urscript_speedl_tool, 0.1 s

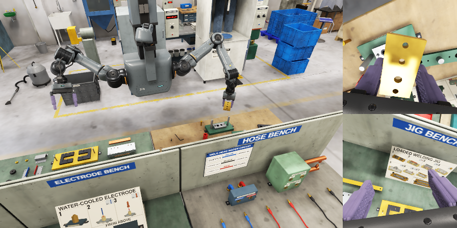R -602 628 884, 15 81 -57, -77 -26 -58, 94. L 437 980 1334, 0 100 0, 95 0 -31, 56. Base. Camera 2072, -2 62 78, 100 3 0

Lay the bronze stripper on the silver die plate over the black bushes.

speedl(in_tool([0.000, 0.000, 0.000, 0.00, 0.00, 0.00]), a=5) # right
rq_move(0) # right
speedl(in_tool([-0.093, -0.065, 0.150, 0.08, 0.04, 1.22]), a=5) # left
rq_move(131) # left
set_base([0.000, 0.000, 0.00])
